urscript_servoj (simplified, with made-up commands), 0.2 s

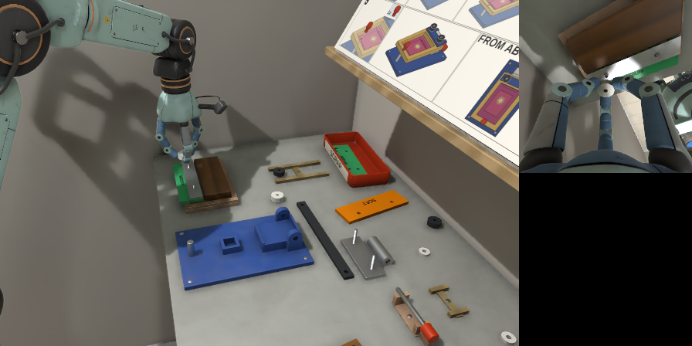R joints -30 9 91 -8 69 -168, 434 219 66, 0 0 -100, -94 -34 0, 20, tips 0 -17 146, 16 10 146, -16 9 146. Torso joints 54. Base. Camera 145 -558 523, 45 72 -53, 85 -53 0
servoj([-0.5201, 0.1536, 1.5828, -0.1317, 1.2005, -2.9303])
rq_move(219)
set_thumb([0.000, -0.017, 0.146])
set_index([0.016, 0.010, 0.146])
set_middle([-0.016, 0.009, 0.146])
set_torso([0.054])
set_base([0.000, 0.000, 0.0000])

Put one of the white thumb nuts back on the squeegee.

servoj([-0.5198, 0.1513, 1.5865, -0.1298, 1.1993, -2.9547])
rq_move(245)
set_thumb([0.000, -0.005, 0.141])
set_index([0.001, 0.001, 0.138])
set_middle([-0.001, 0.001, 0.138])
